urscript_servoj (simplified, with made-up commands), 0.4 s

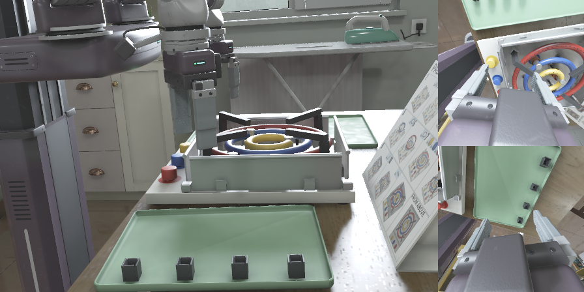R joints 37 27 17 126 -1 10 -65, 292 -362 201, 0 0 -100, 48 -88 0, 94. L joints -21 -5 65 110 6 9 85, 270 103 178, 0 -2 -100, 93 -36 1, 94. Torso joints 782. Base. Camera 416 -1059 383, -12 95 -28, 99 10 -7
right: servoj([0.6386, 0.4750, 0.2937, 2.2026, -0.0100, 0.1694, -1.1305])
right: rq_move(0)
left: servoj([-0.3694, -0.0864, 1.1380, 1.9142, 0.0962, 0.1652, 1.4808])
left: rq_move(0)
set_torso([0.782])
set_base([0.000, 0.000, 0.0000])

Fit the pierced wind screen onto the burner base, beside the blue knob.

right: servoj([0.6376, 0.4700, 0.3047, 2.1964, -0.0154, 0.1701, -1.1239])
left: servoj([0.0463, -0.0716, 1.0688, 1.9336, -0.0013, 0.2032, 0.8754])
